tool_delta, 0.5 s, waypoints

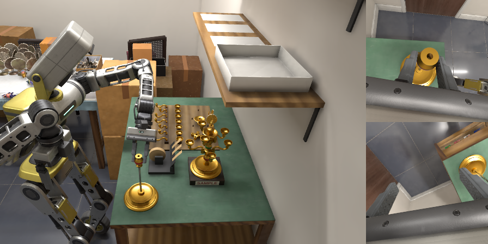R -341 618 582, 0 100 0, 21 0 98, 110. L -136 742 772, -7 74 -67, -99 0 11, 33. Base. Camera 966, 3 58 81, 100 -5 0

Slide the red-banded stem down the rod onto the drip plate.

L434500574500500500467 B500500500
